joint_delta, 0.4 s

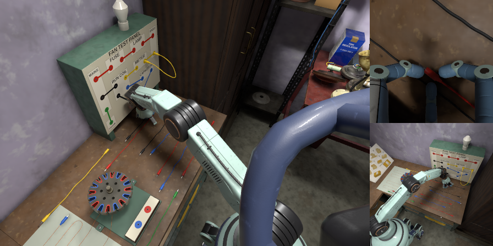R joints 22 58 54 -19 54 -103, 601 -342 7, 1 -35 -94, -3 94 -35, 26, tips 0 -21 132, 18 11 132, -19 10 133. Torso joints 265. Base. Camera 140 236 852, 26 -58 -77, -88 -46 5

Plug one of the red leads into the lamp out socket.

R500505499498495502495t500505500i496498500m504498500 B500500500
